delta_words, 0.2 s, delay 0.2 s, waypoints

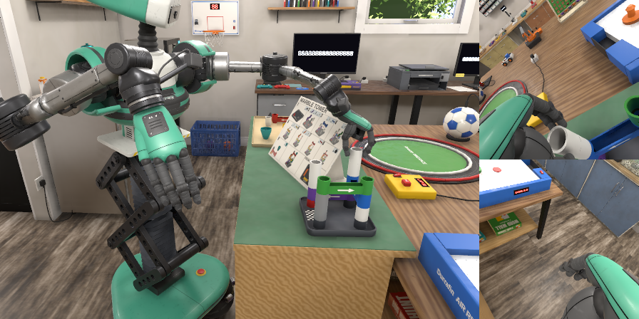R -101 265 547, 14 94 31, 38 24 -89, 96, tips 15 -12 123, 21 106 124, 4 106 125, -13 107 122, -28 104 102. L 358 376 958, 0 100 -1, -100 0 -2, 35, tips 15 -21 124, 24 -70 126, 6 -71 125, -10 -43 56, -22 -42 51. Base. Camera 1338, 0 38 92, 100 0 0

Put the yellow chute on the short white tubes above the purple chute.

R right 0 ccw 1 L up 30 away 20 open 23t500511500i500487500m500488500r501504507l501501507 B501500500
